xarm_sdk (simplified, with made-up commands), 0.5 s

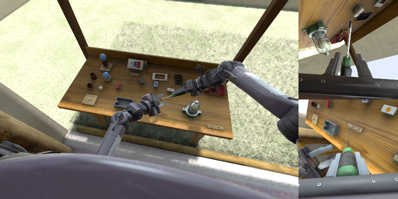R 585 -56 216, 1 67 -74, 44 -67 -60, 29. L 545 22 189, 72 -56 -41, 69 53 48, 34. Base. Head 11 57. Camera 123 13 840, 53 11 -84, 20 -98 0
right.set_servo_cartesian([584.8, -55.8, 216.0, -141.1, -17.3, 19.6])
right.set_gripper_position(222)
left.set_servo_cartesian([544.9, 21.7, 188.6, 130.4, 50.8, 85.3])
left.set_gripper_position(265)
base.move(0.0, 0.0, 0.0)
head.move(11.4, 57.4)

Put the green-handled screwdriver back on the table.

right.set_servo_cartesian([586.1, -56.4, 215.5, -141.0, -17.3, 19.5])
right.set_gripper_position(2)
left.set_servo_cartesian([580.8, -7.4, 167.4, 130.4, 50.8, 84.7])
left.set_gripper_position(124)
base.move(-0.1, 0.0, 0.0)
